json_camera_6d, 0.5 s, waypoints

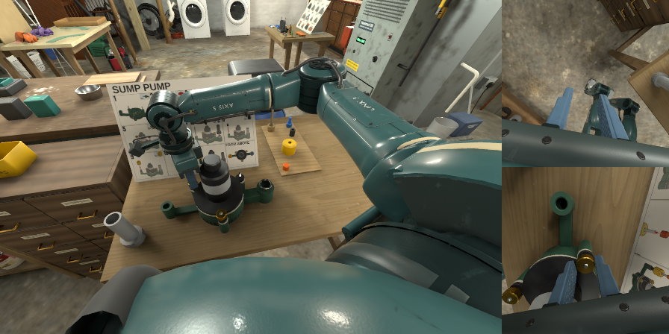R -164 35 507, 0 68 73, -49 -64 60, 28. L -495 162 151, 0 69 73, 67 -54 51, 36. Base. Head -31 47. Camera 486, 0 -68 -73
{"right": {"position": [-0.164, 0.035, 0.507], "rotation": [-0.873, 0.355, -0.335, -0.488, -0.638, 0.596], "gripper": 0.028}, "left": {"position": [-0.495, 0.162, 0.151], "rotation": [-0.739, -0.488, 0.465, 0.674, -0.538, 0.506], "gripper": 0.036}, "base": [0.000, 0.000, 0.000], "head": [-0.540, 0.817]}

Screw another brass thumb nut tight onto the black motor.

{"right": {"position": [-0.149, 0.029, 0.513], "rotation": [-0.872, 0.390, -0.297, -0.488, -0.639, 0.595], "gripper": 0.028}, "left": {"position": [-0.495, 0.162, 0.151], "rotation": [-0.738, -0.488, 0.465, 0.674, -0.538, 0.506], "gripper": 0.036}, "base": [0.000, 0.000, 0.000], "head": [-0.539, 0.817]}
